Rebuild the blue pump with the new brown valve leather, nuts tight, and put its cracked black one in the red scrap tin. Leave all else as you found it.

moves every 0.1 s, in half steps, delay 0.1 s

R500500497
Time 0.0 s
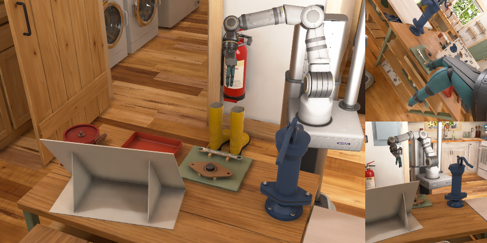C532 R543706662500600500485500401081t513490603i518589604m503590605e621651683

Rm500499500
Ri498500500m500484499
Ri496500500m500463488
Ri496500500m501452468
Ri497500500m502463463
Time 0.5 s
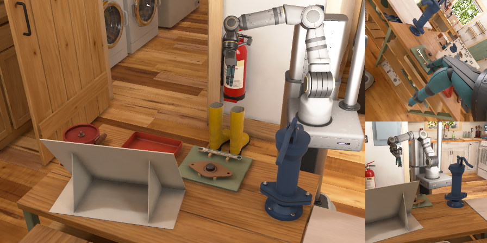C532 R543706661500600500485500401069t513490603i515589604m504554594e621651683

Rm502483472
hold
Rm500498494
Rm500500496
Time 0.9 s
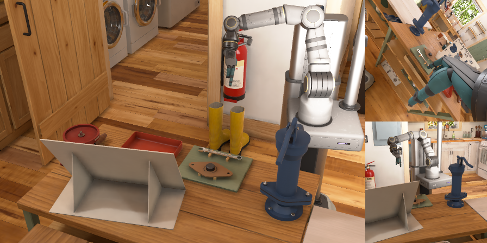C532 R543706661500600500485500401061t513490603i513589604m505537566e621651683

R499494499
R499480499e500482500
R500462497m500500499e500464500
R500442497e501446499
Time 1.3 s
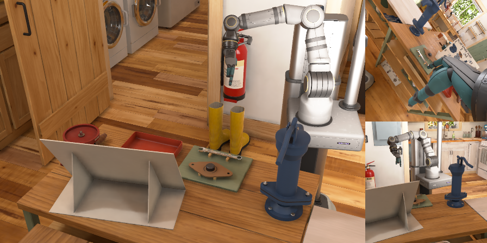C532 R543703662500600500485500401061t513489603i513589604m505537563e621649683

R500432497e501440499
R500430497e500438497
R500436497e500440500
R500442497e500440500
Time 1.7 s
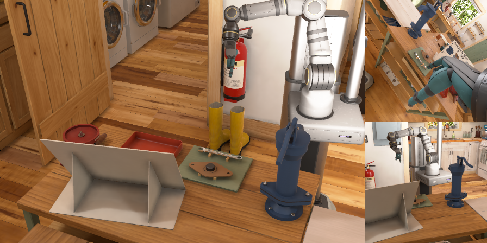C532 R543694662500600500485500401061t513489603i513589604m505537562e621642683

R500454497e497442503
hold
hold
hold
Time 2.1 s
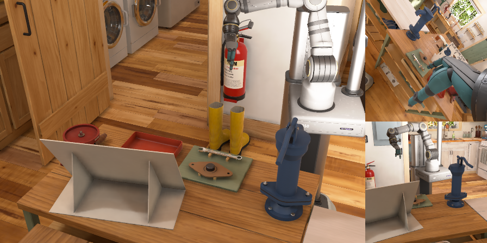C532 R543688661500600500485500401061t513489603i513589604m505537562e621633683

hold
hold
B504499494
B513497480
B525495462
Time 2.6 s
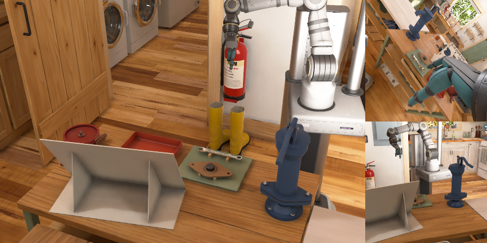C532 R543687662500600500484500401061t513489603i513589604m505537562e621632683

B536492447
B541491438
B541490439
B534492447
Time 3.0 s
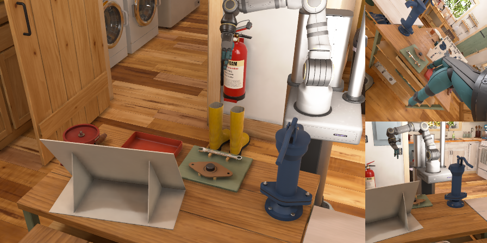C532 R537687661500600500471500404061t513489603i513589604m505537562e618632672

B524494463
B511498482
hold
hold
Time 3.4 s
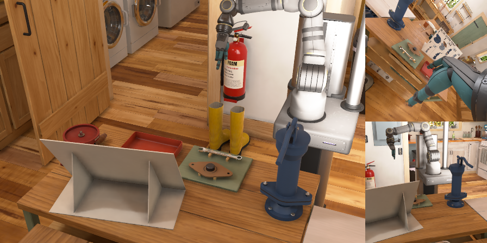C532 R533688662500600500461500408061t513489603i513589604m505537562e614632664

hold
hold
hold
R497506492506500497500
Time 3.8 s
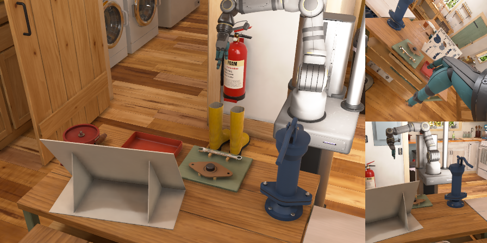C532 R533687662500600500461500408061t513489603i513589604m505537562e615632664

R490520476520502491500e488492483
R481540454542504485500e477482464
R471560427568506482500e467474437
R461572406593504490500e459468410
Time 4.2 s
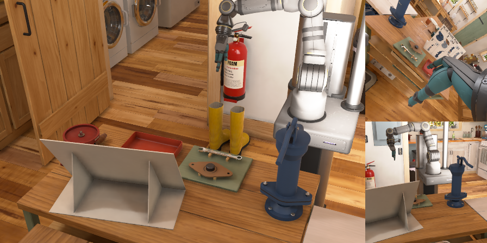C532 R532691659505599511460512409061t513489603i513589604m505537562e612630660

R452578383609498509500e460468383
R446574358614484533500e469472363
R448572327604462557500e484480347
R462572298584440568500e501490344
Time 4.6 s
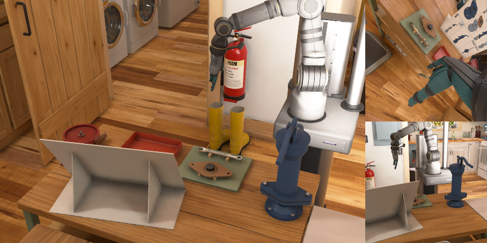C532 R526701646504583556459552425061t513489603i513589604m505537562e607627647

R489580280560420564500e517500351
R521590281537412550500e529510367
R550594306522414532500e537516391
R566590349511426514500
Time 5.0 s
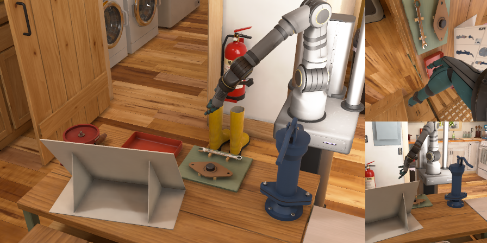C532 R522712613453547574464567435061t513489603i513589604m505537562e610626619

R560572399506446503500
R540544444501466499500
R519522474
hold
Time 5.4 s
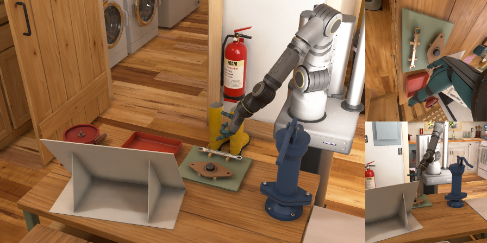C532 R530722597432542560480568430061t513489603i513589604m505537562e614628613

hold
R500500500500500500500
R500500500
hold
R496500493497500500500
R486496472490496502500
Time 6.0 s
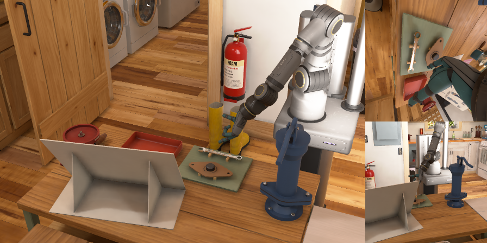C532 R531723596431543558482568429061t513489603i513589604m505537562e615628612

R470490440477492506500e494506483
R458486397460486506500e490510470
R453484356445478502500e484516459
R460488321433470491500e477524449
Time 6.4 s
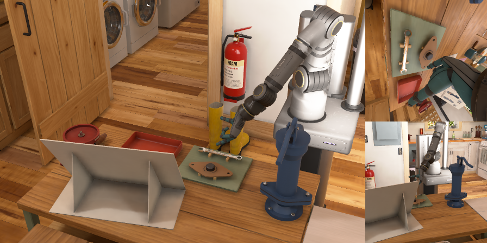C532 R528722588428546552483561423061t513489603i513589604m505537562e614629610

R479498295428464474500e467532440
R509514288429460453500e454540436
R541532297435458429500e443546436
R576546325447460406500e429552441
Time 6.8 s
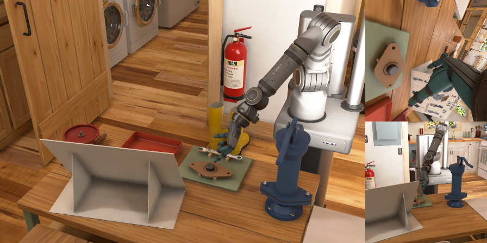C532 R524722559428566521501531405061t513489603i513589604m505537562e610633602

R602554367463464389500e416556452
R613552412482470379500e409558464
R613542456500476377500e408558474
R602526490513482384500e411556486
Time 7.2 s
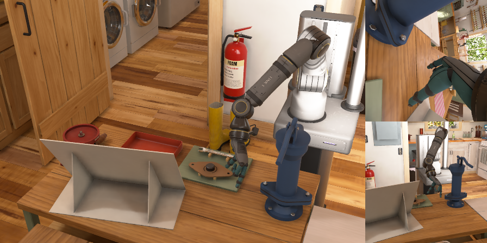C532 R538731534469595492527501404061t513489603i513589604m505537562e600641593

R584510515519486398500e422550494
R563500525522490418500e435542501
R543494525519492438500e451532502
R526494519514494460500
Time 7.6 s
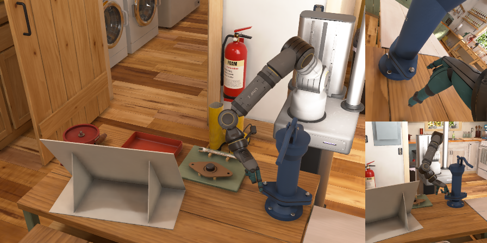C532 R554734534523597500533492406061t513489603i513589604m505537562e588648591

hold
hold
hold
hold
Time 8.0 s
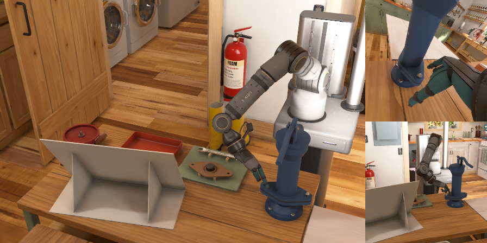C532 R557733537539592506534492406061t513489603i513589604m505537562e584651591

hold
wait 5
R500500500501512501500t500504501i500496501
R500500500501524501500t500508501i499491500
R500502500503538503500t500511496i500488494
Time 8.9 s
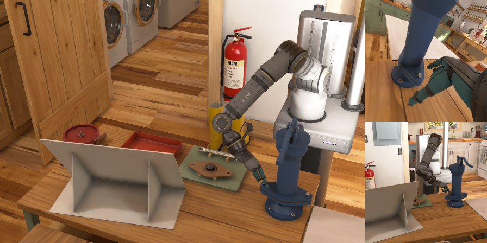C532 R558733537539592505530492405055t513493604i513584605m505537562e584650592

R499502501503548503500t500513490i500486487
R501504501503556503500t500512487i500489487
R501504501503558503500t500510489i500490492
R501504501504560501500t501511494i501490497
